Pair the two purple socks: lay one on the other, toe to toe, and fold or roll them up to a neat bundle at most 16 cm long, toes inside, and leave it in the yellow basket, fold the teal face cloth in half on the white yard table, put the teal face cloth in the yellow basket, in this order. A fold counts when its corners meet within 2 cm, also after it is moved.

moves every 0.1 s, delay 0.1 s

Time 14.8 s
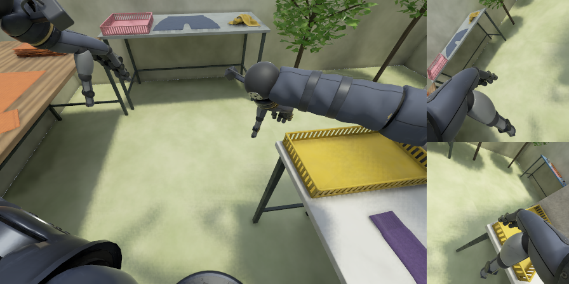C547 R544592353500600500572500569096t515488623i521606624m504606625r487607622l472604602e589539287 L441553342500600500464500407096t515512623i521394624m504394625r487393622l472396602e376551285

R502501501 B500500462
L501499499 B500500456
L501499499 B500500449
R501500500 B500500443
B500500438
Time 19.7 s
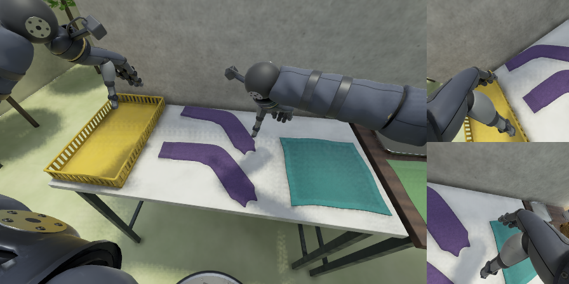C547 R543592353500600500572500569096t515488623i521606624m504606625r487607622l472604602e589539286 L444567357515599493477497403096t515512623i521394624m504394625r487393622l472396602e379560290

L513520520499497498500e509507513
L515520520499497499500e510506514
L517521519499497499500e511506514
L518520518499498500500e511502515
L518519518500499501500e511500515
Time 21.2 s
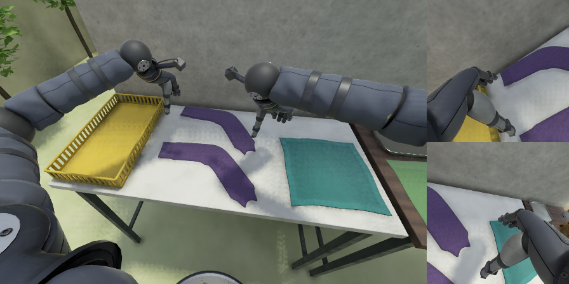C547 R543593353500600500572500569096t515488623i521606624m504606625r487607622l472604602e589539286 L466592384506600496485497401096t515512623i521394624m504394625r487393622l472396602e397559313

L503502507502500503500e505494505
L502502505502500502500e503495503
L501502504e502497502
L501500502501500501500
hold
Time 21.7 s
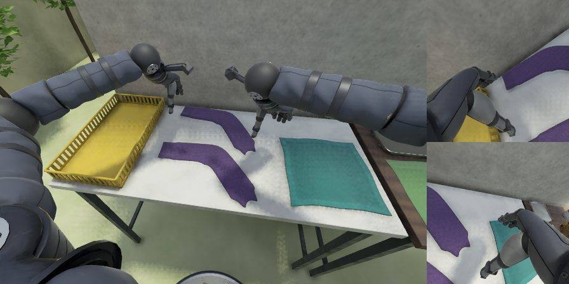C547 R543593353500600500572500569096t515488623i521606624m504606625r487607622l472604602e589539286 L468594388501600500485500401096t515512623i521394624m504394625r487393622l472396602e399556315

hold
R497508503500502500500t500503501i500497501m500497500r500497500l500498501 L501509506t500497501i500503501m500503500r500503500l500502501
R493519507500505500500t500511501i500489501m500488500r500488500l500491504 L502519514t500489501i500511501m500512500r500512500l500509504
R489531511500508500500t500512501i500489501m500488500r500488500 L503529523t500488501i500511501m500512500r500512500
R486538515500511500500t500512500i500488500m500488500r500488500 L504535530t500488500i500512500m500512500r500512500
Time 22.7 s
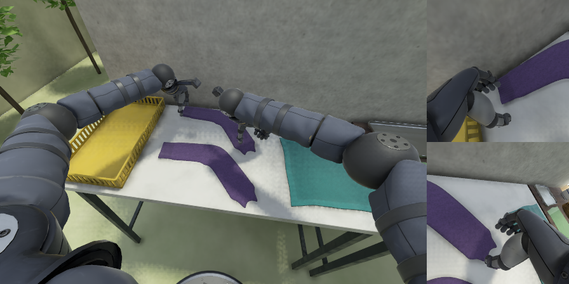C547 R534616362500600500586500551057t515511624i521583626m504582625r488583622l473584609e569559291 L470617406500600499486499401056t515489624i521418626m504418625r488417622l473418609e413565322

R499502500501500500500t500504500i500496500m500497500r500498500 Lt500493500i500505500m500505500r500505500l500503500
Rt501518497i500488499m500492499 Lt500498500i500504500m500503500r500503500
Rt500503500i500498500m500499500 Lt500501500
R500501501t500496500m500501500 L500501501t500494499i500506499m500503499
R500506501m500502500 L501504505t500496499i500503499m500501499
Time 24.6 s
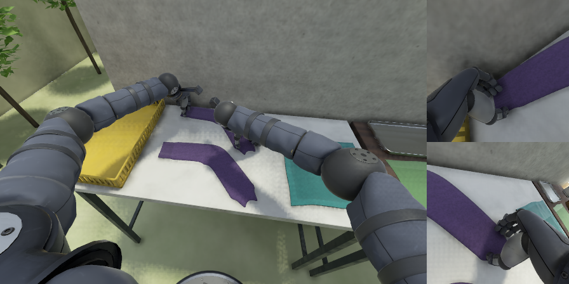C547 R533625364501600501587498550048t515515624i521578626m504579625r488579622l473581609e564566291 L471625413500600501485501401033t515477624i521429625m504429625r488428622l472426610e418569325

Rt500505500i500495500m500496500r500495500l500495500 Lt500495500i500505500m500505500r500505500
Rt500504500i500497500m500496500r500495500l500495500 Lt500496500i500505500m500505500r500505500l500506500
Rt500504500i500496500m500496500r500495500l500495500 Lt500496500i500505500m500505500r500505500l500506500
Ri500496500m500496500r500495500l500495500 Lt500496500i500505500m500505500r500505500l501506500
Rt500504500i500496500m500496500r500495500l500495500 Lt500496500i500505500m500505500r500505500l501506500
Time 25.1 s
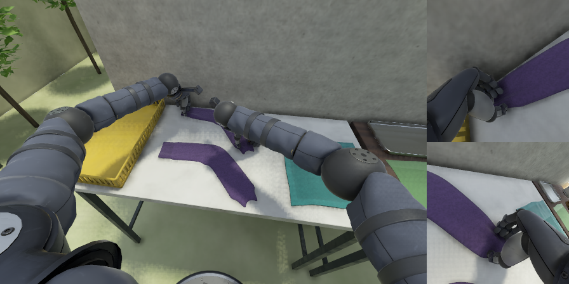C547 R533625364501600501587499550037t515520624i521572625m504572625r488571622l473573609e564566291 L471625413500600501485501401019t515471624i521436625m504437625r488436622l472435610e418569325

Rt500504500i500496500m500496500r500495500l500495500 Lt500496500i500505500m500505500r500505500l500506500
Rt500504500i500496500m500496500r500495500l500495500 Lt500496500i500505500m500505500r500505500l500506500
Rt500504500i500496500m500496500r500495500l500495500 Lt499495500i500506500m500505500r500505500l500506500
Rt500505500i500496500m500496500r500495500l500495500 Lt499495500i500506500m500505500r500505500l500506500
Rt500505500i500496500m500496500r500494500l500495500 Lt500495500i500506500m500505500r500506500l500506499
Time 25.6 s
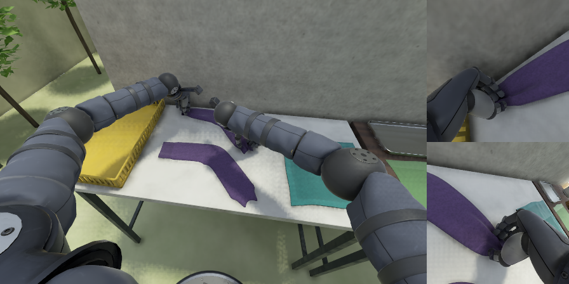C547 R533625364501600501587498550027t515524624i521566625m504566625r488564622l472565609e564566291 L471625413500600501485501401006t515465625i521444626m504444625r488443622l472444610e419569325

Rt500505500i500496500m500496500r500494500l500495500 Lt500494500i500506499m500505500r500506500l500506499
Rt500505500i500496500m500496500r500494500l500495500 Lt500493499i500507498m500505499r500506500
Rt500505500i500496500m500496500r500494500l500495500 Lt500492499m500506499r500505500
Rt500505500i500496500m500496500r500494500l500495500 Lt501488496i499507497m500503498
Rt500505500i500496500m500496500r500494500l500495500 Lt502474490i498514495m501506497
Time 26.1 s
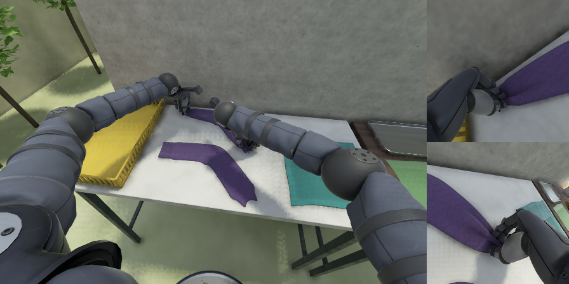C547 R533625364501600501587498550015t515530624i521560625m504560625r488555622l472557609e564566291 L471625413500600501485501401000t515463626i521449626m504449626r487452622l472451609e419569325

Rt500505500i500495500m500496500r500494500l500495500 Lt505462481i497520491m501510495
Rt500506500i500495500m500496500l500495500 Lt505459478i498523489m501511494
Rt500506500i500495500m500496500
Rt500506500i500495500m500495500 Lt505460479
Rt500507499i500494499m500495500l501499500
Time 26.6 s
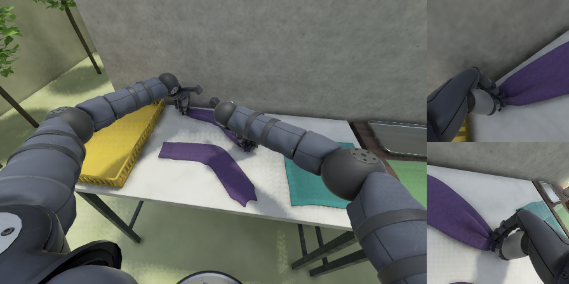C547 R533625364501600501587498550003t515536625i521554626m504555625r488547622l472550609e564566291 L471625413500600501485501401000t515461625i521449626m505449625r487453622l472451609e419569325

Rt500506499i500493498m500495499
Rt500503499m500494499
Rt501513496i499493497m500497498
Rt503527490i498486495m501494497
Rt505539481i497480491m501491494
Rt505541479i498477490m501489494
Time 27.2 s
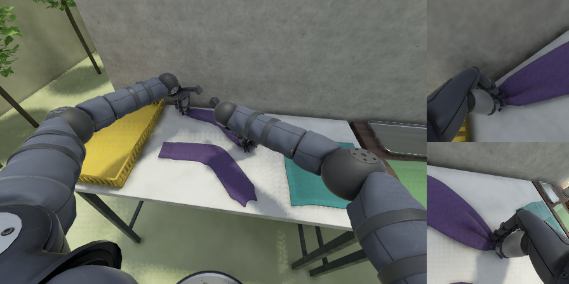C547 R533625364501600501587498550000t515538625i521552626m504552626r488547622l473549609e564566291 L471625413500600501485501401000t515461625i521449626m505449625r487453622l472451609e419569325

R501503500i497477489
hold
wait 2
R501501500 L500501500
R501497500 L500497500
R500491500 L500490500e498493501
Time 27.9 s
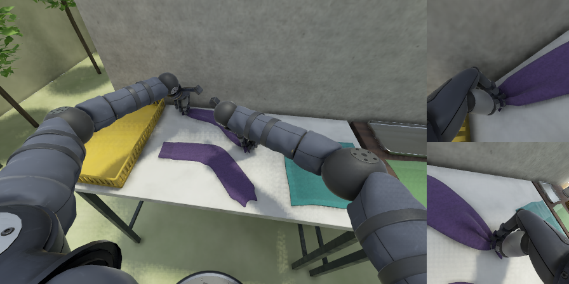C547 R533625364501600501587498550000t515538626i522551626m505552626r488547622l473549609e564566291 L471625413500600501485501401000t515461625i521449626m505449625r487453622l472451609e419569325

R500483500m500488494 L501482500e498489502
R500483500 L500483499
R501491500 L500491499
Rt505541478
R500500500
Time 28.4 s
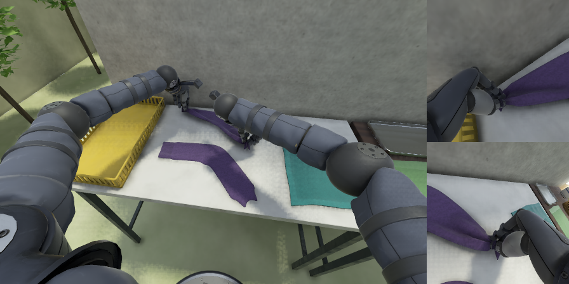C547 R533619364501600501587498550000t515538626i522551626m502551626r488547622l473549609e565563292 L471619413500600501485501401000t515461625i521449626m505449625r487453622l472451609e417566325

hold
hold
hold
hold
hold
R501488500 L500488498499499500500
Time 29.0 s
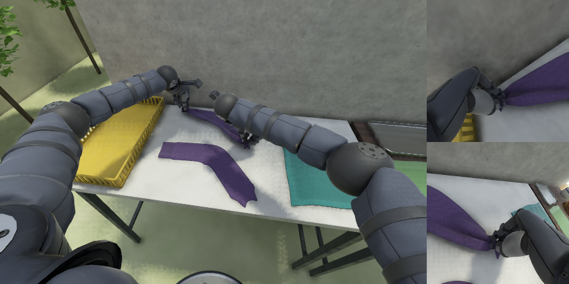C547 R533619364501600501587498550000t515538626i522551626m502551625r488547622l473549609e565563291 L471619413500600501485501401000t515461625i521449626m505449625r487453622l472451609e418566325

R503475500499499501500 L500475496499498500500
R505464497499497501500 L500463491500496500500
R507459491499495501500e521476499 L501458483500495500500
R510459483500495501500e529468497 L504459474500495500500
R513464475500495500500e534472494 L507464466500495500500
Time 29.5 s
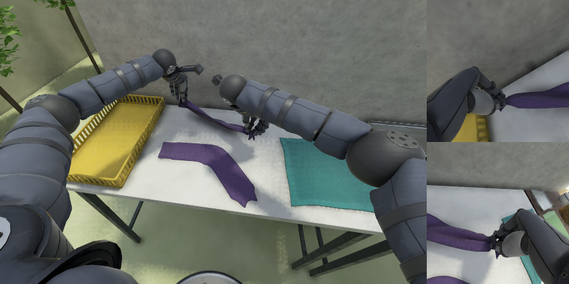C547 R535603361500600500584500554000t515538626i522551626m502551625r488547622l473549609e571556291 L472603407500600500491500400000t515461625i521449626m505449625r487453622l472451609e414561324

R516472469500495500500e536480490 L509471459500495501500e492493497
R515479466499496500500e535477487 L510479456499496501500e487492493
R511496467499497500500e527477488 L507497459499497500500e486494492
R504511468499498500500e519488491 L501511464e485501490
R491519467e509500496 L490519465499499500500
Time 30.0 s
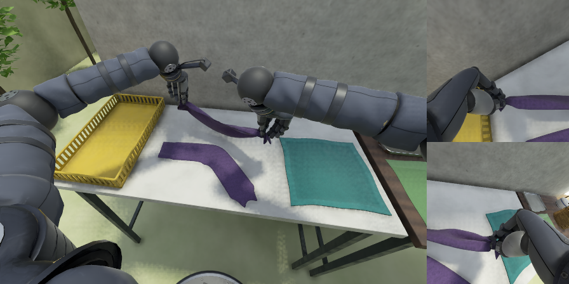C547 R542594343500600501579500561000t515538626i522551626m502550625r488547622l473549609e590542285 L475594384500600500499500400000t515461625i521449626m505449625r487453622l472451609e405556320

R481520465e497496501 L481520464
R477522464e491499504 L478523464
R478525466e489501505 L479526465
R481531470e486503506 L481531469
R484535473e487509506 L484534473
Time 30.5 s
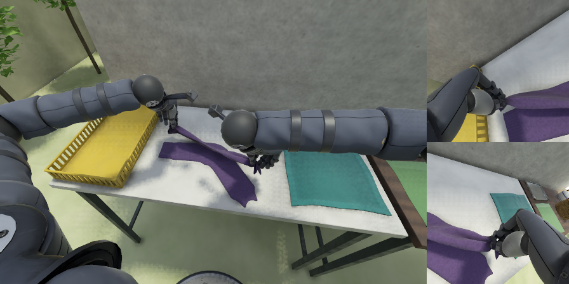C547 R532606326500600500579500561000t515538626i522551626m502550625r488547622l473549609e588542287 L466606367500600500500500400000t515461625i521449626m505449625r487453622l472451609e393558310

R487534478 L487534478
R489530483 L489530483
R493523488 L493523488
R496517492 L496516493
R498509497 L498509496
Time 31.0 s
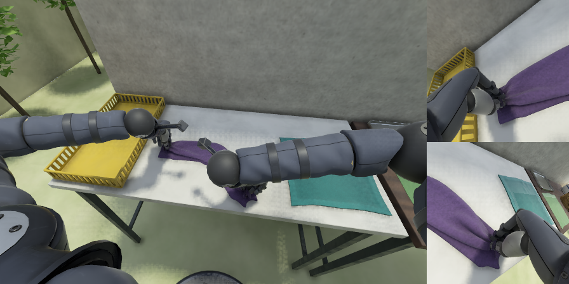C547 R526621316500600500579500561000t515538626i522551626m502550625r488547622l473549609e582549289 L460621357500600500499500400000t515461625i521449626m505449625r487453622l472451609e386559301

hold
hold
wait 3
L500499501
hold
L500500501
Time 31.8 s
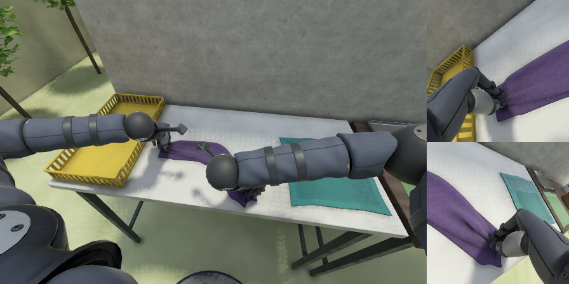C547 R526623316500600500579500561000t515538626i522551626m502550625r488547622l473549609e581551289 L460623357500600500500500400000t515461625i521449626m505449625r487453622l472451609e386559300

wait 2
Rt505541479 Lt505461479i498522489r500499500l500499501
Rt503528487i498489495m502498497r499507501l498506501 Lt503474487i499511495m500502497r499493501l499493502
Rt501502497i499508500m500514500r499518501l498519501 Lt501500497i500492500m499489500r499481501l498482502
Rt500481500i499521500m500525502r499525500l498525501 Lt500519500i500483500m499477501r500474500l500474500
Rt500475500i499520499m501521500r500518499l501520499 Lt500525501i499479500m500482500r500479499l501480499
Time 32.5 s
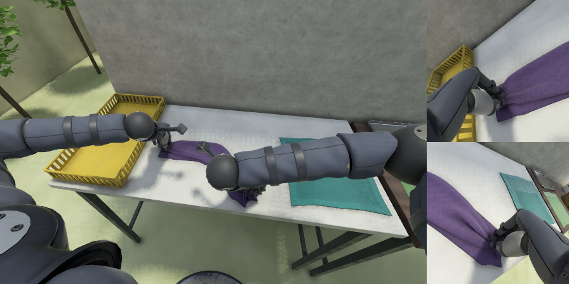C547 R526623316500600500579500561000t515541624i521554626m503555625r487554623l471555610e581551289 L460623357500600500500500400000t515459624i521446626m504446625r487446623l471444611e386559301

Rt500477501i500518499r501508499 Lt500522501i500482499m500485500r501489499l502491499
Rt500491499i500508499r501506499l502506499 Lt500509499m500494499r501495499l501495499
R500500500t500498500i500502500 Lt500501500m500497500
Rt500501500r500504500 Lt500499500i500499500
hold
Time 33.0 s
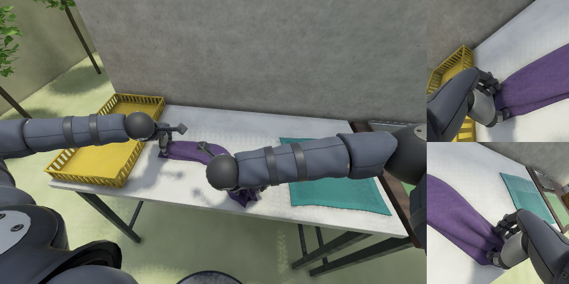C547 R526623316500600500579500561043t515517624i521576625m504575625r487574622l472577609e581551289 L459623357500600500500500400043t515483624i521424625m504425625r488425621l472423610e386559301

R500499500 L501498500
R502492500 L503490499
R505483500 L506481498500501500500
R512474501500498500500 L510476498500510500500
R520470502500497500500e521476491 L514477498500520500500
